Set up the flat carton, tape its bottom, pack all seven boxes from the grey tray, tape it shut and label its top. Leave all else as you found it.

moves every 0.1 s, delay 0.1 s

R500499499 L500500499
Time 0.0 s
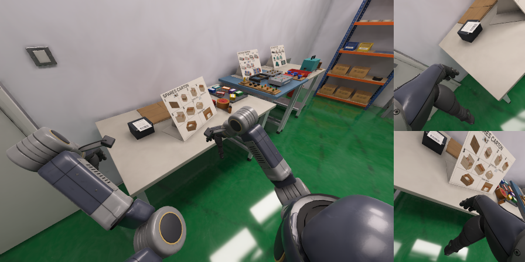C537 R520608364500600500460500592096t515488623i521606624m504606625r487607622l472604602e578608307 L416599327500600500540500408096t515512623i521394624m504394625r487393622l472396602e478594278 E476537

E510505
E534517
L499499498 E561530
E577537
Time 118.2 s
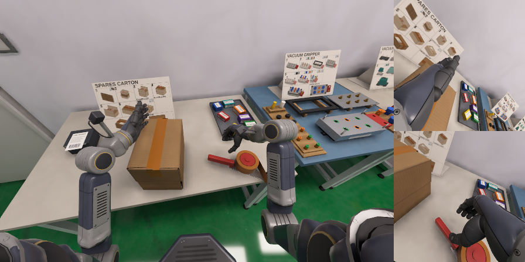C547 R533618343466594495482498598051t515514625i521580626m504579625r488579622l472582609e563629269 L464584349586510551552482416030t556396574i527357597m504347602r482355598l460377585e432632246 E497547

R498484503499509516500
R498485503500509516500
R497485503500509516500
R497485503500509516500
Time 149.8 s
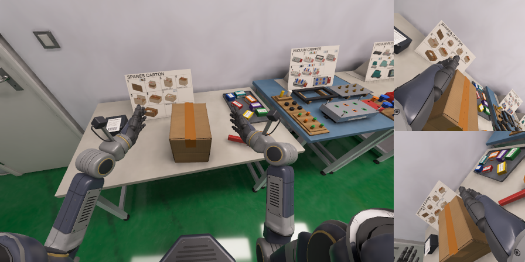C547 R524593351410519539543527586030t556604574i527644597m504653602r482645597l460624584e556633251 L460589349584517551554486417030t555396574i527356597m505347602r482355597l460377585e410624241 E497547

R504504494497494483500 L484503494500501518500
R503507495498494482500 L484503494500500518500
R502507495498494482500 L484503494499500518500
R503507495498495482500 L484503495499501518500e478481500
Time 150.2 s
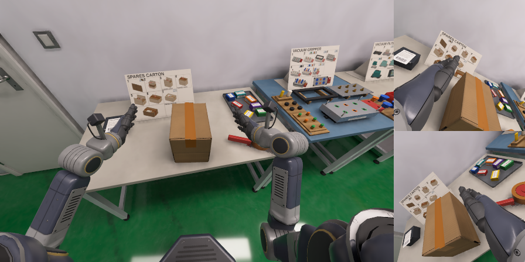C547 R526596349415543531543521588030t556604574i527644597m504653602r482645597l460624584e561632260 L453591347577540550555500417030t555396574i527356597m505347602r482355597l460377585e400618241 E497547

R503508495498495482500 L484503495500501518500e479480499
R502507495498495482500e512493516 L485503494500501519500
R502507495497495482500e513492516 L485503494499500519500
R503508495497495482500e510492515 L485503495499500518500
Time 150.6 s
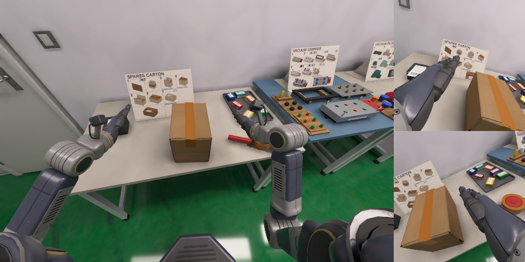C547 R528600347428566523541513590030t556604574i527644597m504653602r482645597l460624584e565629267 L445594345563560549552514416030t555396574i527356597m505347602r482355597l460377585e391610240 E497547

R502508495498494482500e508493514 L485504495499500518500
R502508495498494482500 L485504494499501518500
R502508495498495483500 L485503494500501518500
R501508495498495483500 L485504494500500518500
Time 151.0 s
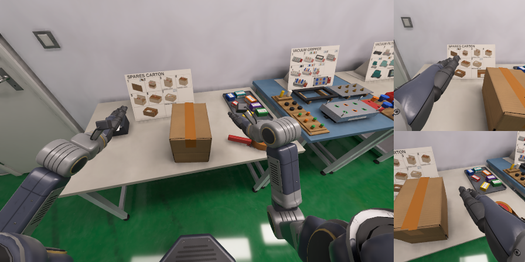C547 R530605344447583515536506593030t556604574i527644597m504653602r482645597l460624584e569626273 L437596343545575548546527415030t555396574i527356597m505347602r482355597l460377585e385602240 E497547

R502508495498495482500 L485504494499500518500
R502509495497495482500 L486504495499500519500
R501507495498495485500 L486505495499501519500e491485498
R501503497499497492500 L486504495499501518500e491486496
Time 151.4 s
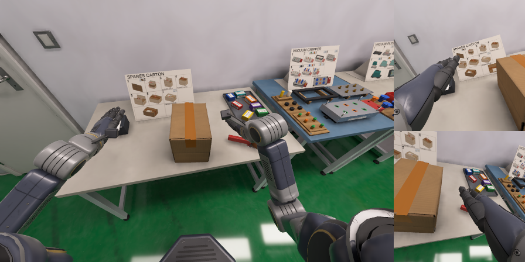C547 R531609342470595509529501596030t556604574i527644597m504653602r482645597l460624584e571623277 L430599341522585547537538415030t555396574i527356597m505347602r482355597l460377585e382597238 E497547

L486504494500501517500e494487495
L487504494500502517500
L490504495499505514500
L495504496499511508500
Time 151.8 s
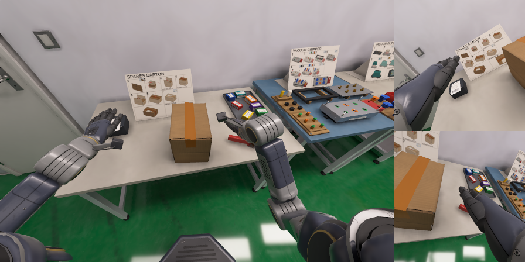C547 R531610342474596508528500596030t556604574i527644597m504653602r482645597l460624584e571623279 L423601339501589546523545414030t555396574i527356597m505347602r482355597l460377585e379592236 E497547

L499503497500516504500
L500502497500518502500e491467478
L500501497499519501500
L500502497499518501500
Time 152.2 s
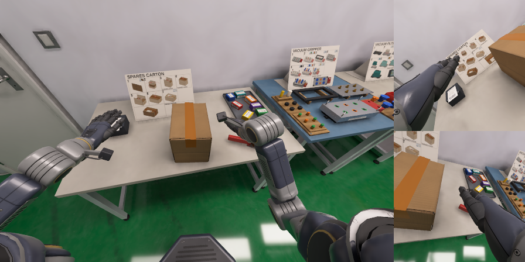C547 R531610342473596508528500596030t556604574i527644597m504653602r482645597l460624584e571623279 L422603338506589545499545411030t555396574i527356597m505347602r482355597l460377585e376582227 E497547

L501502497500516501500
L501501498500513501500
L500500498500510501500
L502501497499509500500e500459507
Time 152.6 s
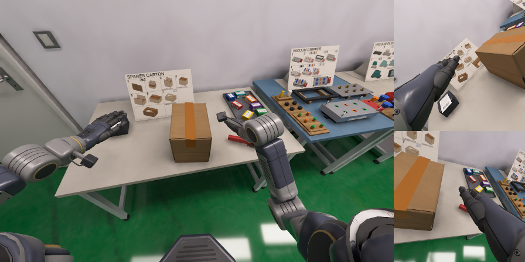C547 R531610342473596508528500596030t556604574i527644597m504653602r482645597l460624584e571623279 L423603337514590542478544413030t555396574i527356597m505347602r482355597l460377585e373560224 E497547

L500500499500508500500
L497500501500509502500
L499501499500514502500
R500500499 L501501497500518501500
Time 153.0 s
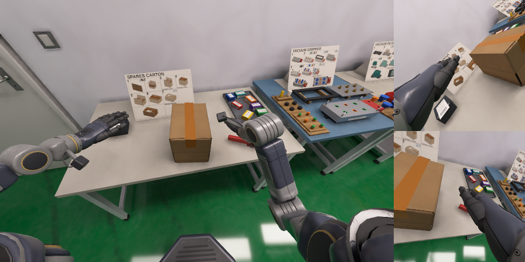C547 R531610342473596508528500596030t556604574i527644597m504653602r482645597l460624584e571623279 L422604337517590539465543416030t555396574i527356597m505347602r482355597l460377585e373552226 E497547

L501501497500518502500
L501501497499518503500
L502502498499519502500
L501502498500519502500
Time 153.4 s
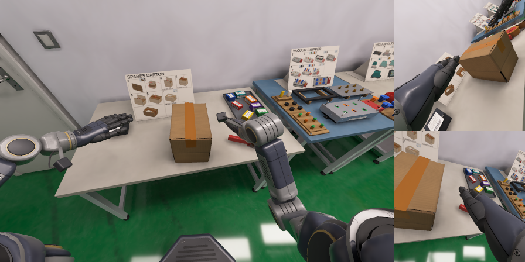C547 R531610342473596508528500596030t556604574i527644597m504653602r482645597l460624584e571623279 L422605336525591532443541429030t555396574i527356597m505347602r482355597l460377585e374573227 E497547

L501502498500518502500
L501502498499518502500e498501522
L501502498499518502500
L501501498499517503500
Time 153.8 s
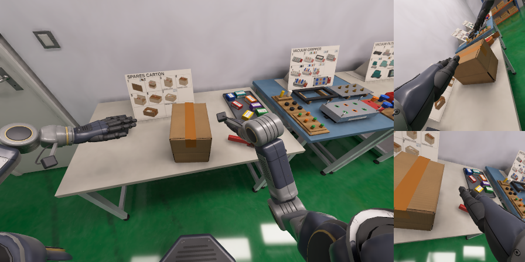C547 R531610342473596508528500596030t556604574i527644597m504653602r482645597l460624584e571623279 L423606335531592524424539448030t555396574i527356597m505347602r482355597l460377585e374578235 E497547

L501501498499517502500
L501501498499518502500
L501502498499518502500e501494526
L501501499500513502500
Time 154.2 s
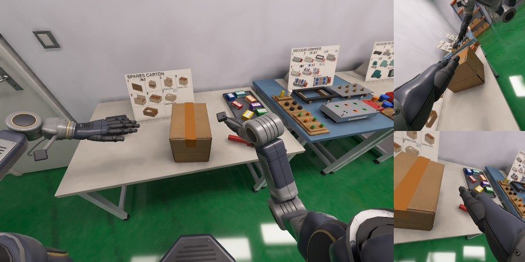C547 R531610342473596508528500596030t556604574i527644597m504653602r482645597l460624584e571623279 L423607334533593514412536470030t555396574i527356597m505347602r482355597l460377585e374578245 E497547

hold
hold
hold
Rt505497502i499497503
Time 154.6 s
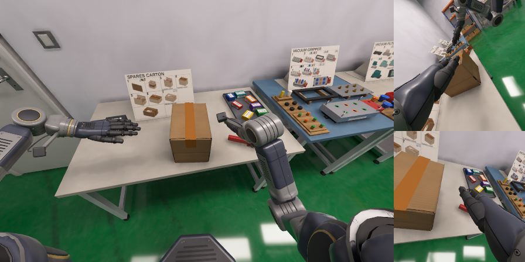C547 R531610342473596508528500596030t556604574i527644597m504653602r482645597l460624584e571623278 L423607334533594512409535477030t555396574i527356597m505347602r482355597l460377585e374576250 E497547

Rt521476515i498488512m500492508r501497504
Rt519447534i496475521m500480516r503487512l502496505
Rt492420545i495468522m499470518r504475519l506492509
Rt447410535i496476514m500462514r504475516l509486514
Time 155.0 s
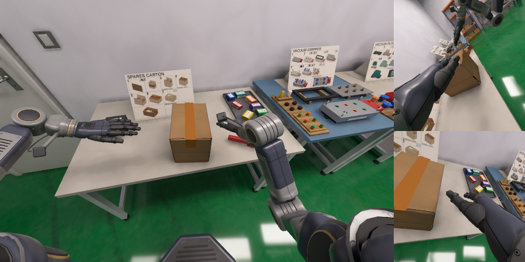C547 R531610342473596508528500596048t577569597i524626613m504639615r484637606l461622586e571623278 L423608334533594512409535477030t555396574i527356597m505347602r482355597l460377585e374576250 E497547

Rt447435517i498486507r503477511l509485513
Rt464464501m500486503r501485506
Rt486486497l503493505
Rt494494498
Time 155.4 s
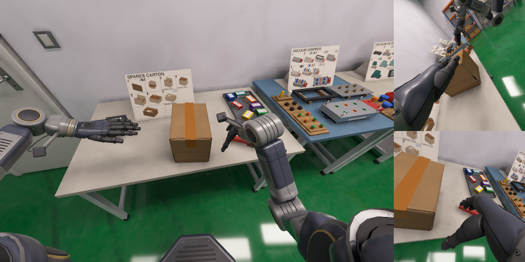C547 R531610342473596508528500596096t522491624i521607624m504607625r487609621l470606601e571623278 L423608334533594512409535477030t555396574i527356597m505347602r482355597l460377585e374576250 E497547

Rt494498499r500499500
Rl501500500
hold
B501499500
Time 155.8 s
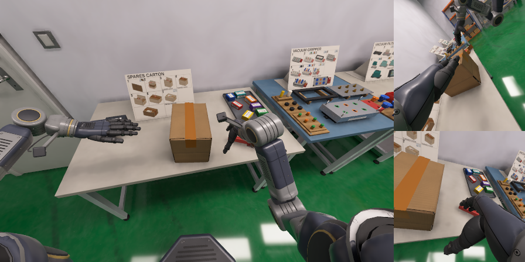C547 R531610342473596508528500596096t516488623i521606624m504607625r487607621l472604602e571623278 L423608334533594512409535477030t555396574i527356597m505347602r482355597l460377585e374576250 E497547

B507493500
B516484500
B526474501
B534465501
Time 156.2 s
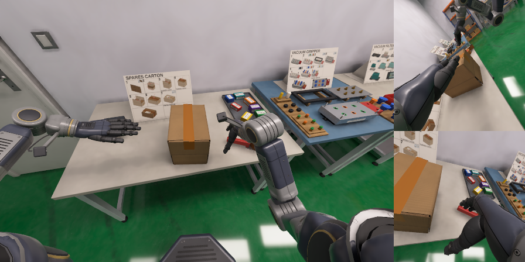C547 R532610343474596508528500596096t515488623i521606624m504607625r487607621l472604602e571623279 L423607335533593512409535477030t555396574i527356597m505347602r482355597l460377585e375577250 E497547

B539459500
B541457500
B541458501
B539461501
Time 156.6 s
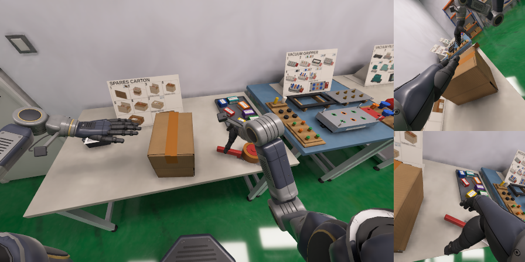C547 R531610342473596507528500596096t515488623i521606624m504607625r487607621l472604602e568623275 L423608334533594512409535477030t555396574i527356597m505347602r482355597l460377585e371576247 E497547

B533466500
B526474500
B517483500
hold
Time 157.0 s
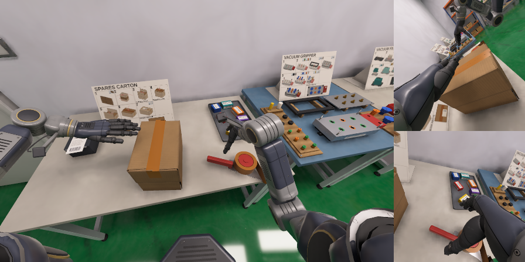C547 R531610341473596507528500596096t515488623i521606624m504607625r487607621l472604602e569623276 L422607333533594511409534477030t555396574i527356597m505347602r482355597l460377585e372576247 E497547

hold
hold
hold
hold
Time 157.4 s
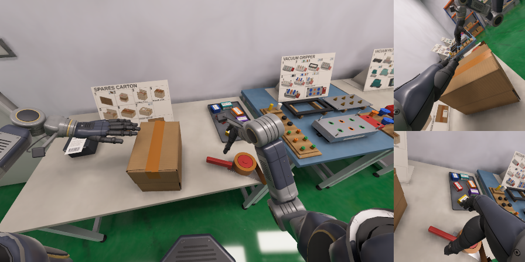C547 R532610342474596508528500596096t515488623i521606624m504607625r487607621l472604602e572623279 L423607334533594512409535477030t555396574i527356597m505347602r482355597l460377585e375576250 E497547

hold
hold
hold
hold
